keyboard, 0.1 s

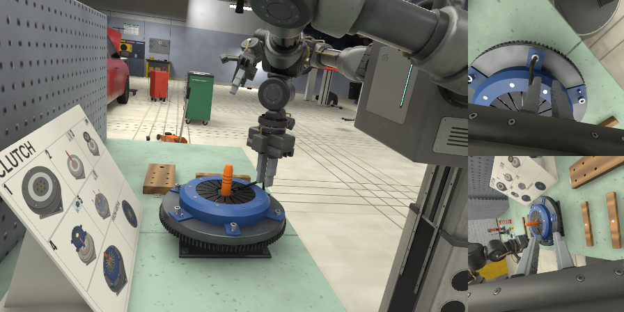R 12 88 1064, -25 58 -77, -15 77 63, 24. L 107 271 727, 1 100 0, 64 0 -77, 17. Base. Camera 406, 3 29 96, 99 -12 0

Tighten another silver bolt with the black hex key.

L> a1 w11 q1
